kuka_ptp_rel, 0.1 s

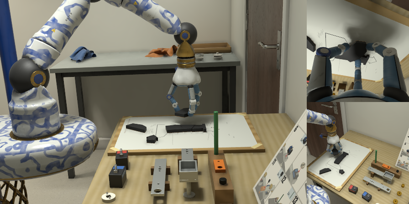R joints -48 39 -40 97 30 55 9, 517 163 53, 0 1 -100, 97 -23 -1, 47, tips 0 -32 146, 27 16 146, -27 16 146. Torso joints 474. Base. Camera 495 -1090 454, -7 96 -28, 100 6 -5

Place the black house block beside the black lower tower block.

PTP_REL {A1 -2.56, A2 -0.60, A3 -2.85, A4 2.74, A5 1.88, A6 -0.23, A7 8.40}
GRIP(32.6)
